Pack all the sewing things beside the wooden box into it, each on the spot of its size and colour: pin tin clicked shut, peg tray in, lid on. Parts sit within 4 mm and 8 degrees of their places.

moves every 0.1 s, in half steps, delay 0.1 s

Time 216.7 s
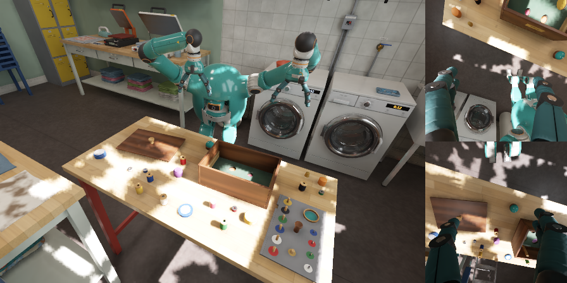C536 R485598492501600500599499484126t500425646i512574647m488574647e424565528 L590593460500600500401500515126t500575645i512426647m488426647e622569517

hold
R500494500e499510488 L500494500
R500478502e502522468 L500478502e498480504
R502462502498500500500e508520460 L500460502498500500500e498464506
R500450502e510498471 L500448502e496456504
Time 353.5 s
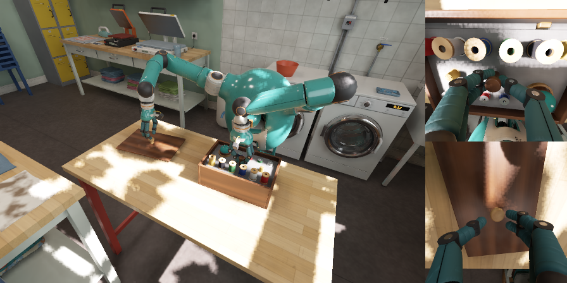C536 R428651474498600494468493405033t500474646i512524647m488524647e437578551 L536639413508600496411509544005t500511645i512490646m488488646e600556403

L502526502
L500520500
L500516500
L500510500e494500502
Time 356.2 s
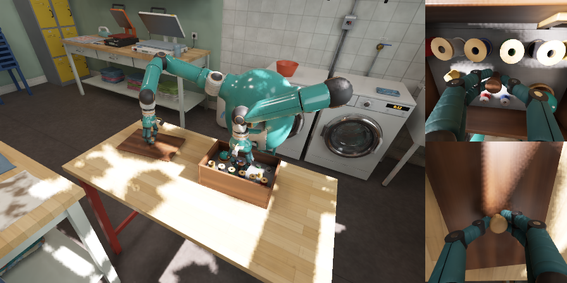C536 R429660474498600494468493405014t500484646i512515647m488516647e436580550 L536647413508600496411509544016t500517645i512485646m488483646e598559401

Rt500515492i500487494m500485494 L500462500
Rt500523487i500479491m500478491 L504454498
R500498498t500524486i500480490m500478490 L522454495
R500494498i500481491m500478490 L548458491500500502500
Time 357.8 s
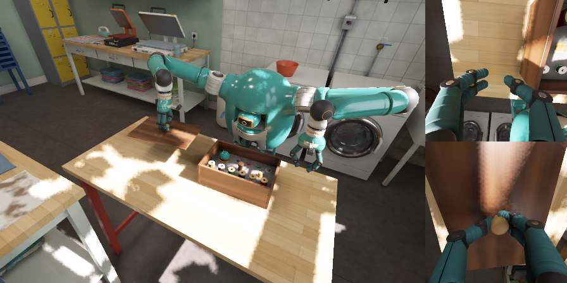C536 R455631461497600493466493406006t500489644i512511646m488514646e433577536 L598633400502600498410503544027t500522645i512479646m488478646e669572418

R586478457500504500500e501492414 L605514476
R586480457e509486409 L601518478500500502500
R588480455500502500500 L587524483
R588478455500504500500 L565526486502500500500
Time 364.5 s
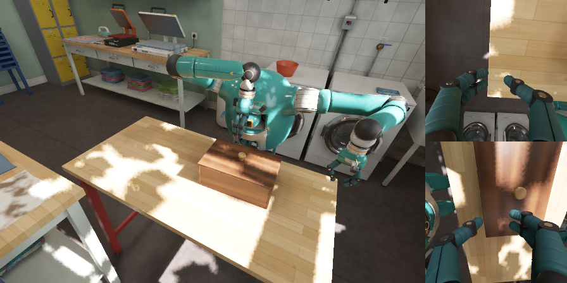C536 R536615432497600494458493410045t500468645i512531646m488531647e470562465 L632645393500600500410500544027t500522645i512479646m488478646e688589441

hold
hold
hold
hold
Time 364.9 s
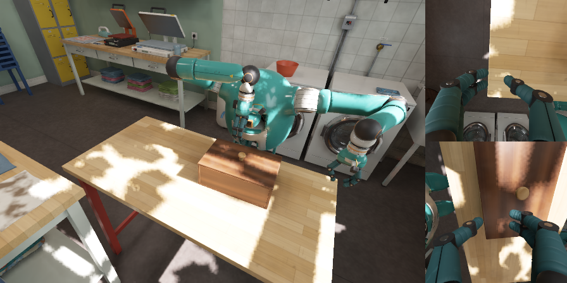C536 R536617432497600494458494409045t500468645i512531646m488531647e469563465 L632645393500600500410500544027t500522645i512479646m488478646e688589441

hold
hold
hold
hold
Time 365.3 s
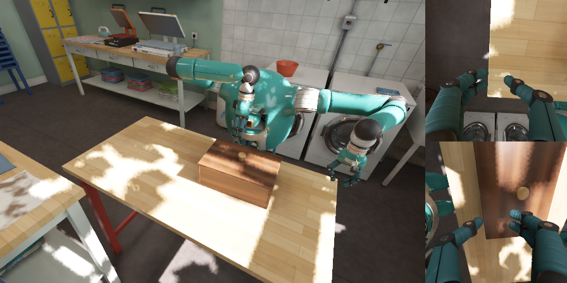C536 R536617432497600494458494409045t500468645i512531646m488531647e469563465 L632645393500600500410500544027t500522645i512479646m488478646e688589441

hold
hold
hold
hold
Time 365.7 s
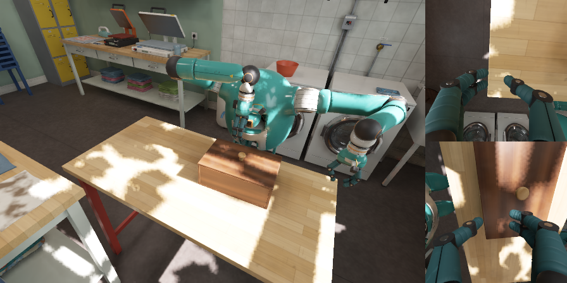C536 R536617432497600494458494409045t500468645i512531646m488531647e469563465 L632645393500600500410500544027t500522645i512479646m488478646e688589441

done
